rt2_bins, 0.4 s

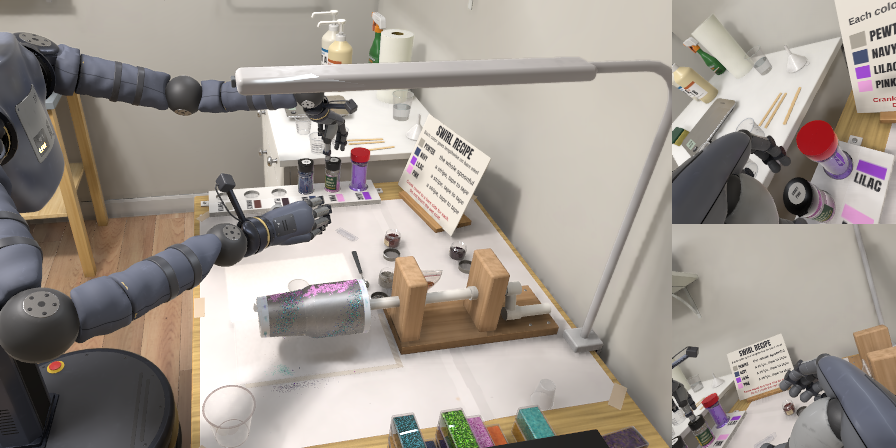R 606 -140 212, 27 87 -41, 95 -17 27, 61, tips 15 9 125, 21 85 125, 3 85 126, -13 86 121, -27 87 109. L 751 257 131, 3 -3 -100, -58 -82 0, 59, tips 15 -10 124, 24 -84 126, 6 -84 125, -10 -40 66, -22 -39 60. Base. Camera 479 -1081 811, 17 81 -56, 98 -19 3

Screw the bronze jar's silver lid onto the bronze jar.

0 128 128 128 128 128 128 82 128 125 128 128 131 129 128 130 128 128 125 128 128 127 128 128 128 130 128 128 128 99 128 128 128 128 128 128 128 128 128 128 128 128 128 128 128 128 128 128
